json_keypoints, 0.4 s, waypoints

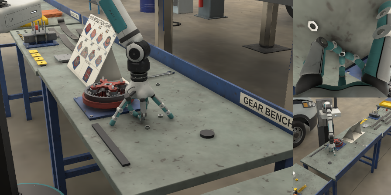R 645 -93 2, 0 0 -100, -41 91 -1, 14, tips 0 -15 131, 108 -35 133, 9 12 132, -9 12 132, -107 -35 134. Base. Camera 903 -1338 584, -17 91 -37, 98 18 -2
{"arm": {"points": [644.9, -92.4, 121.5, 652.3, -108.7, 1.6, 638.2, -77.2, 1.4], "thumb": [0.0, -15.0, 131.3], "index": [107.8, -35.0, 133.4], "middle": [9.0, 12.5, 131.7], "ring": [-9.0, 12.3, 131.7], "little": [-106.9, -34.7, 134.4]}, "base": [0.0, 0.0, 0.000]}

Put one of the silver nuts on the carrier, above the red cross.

{"arm": {"points": [640.1, -89.8, 171.7, 644.9, -99.4, 51.8, 635.9, -81.5, 51.7], "thumb": [0.0, -11.1, 128.7], "index": [98.3, -31.9, 140.3], "middle": [6.4, 9.2, 129.6], "ring": [-6.5, 9.1, 129.6], "little": [-99.3, -32.2, 140.8]}, "base": [0.2, -0.1, 0.000]}
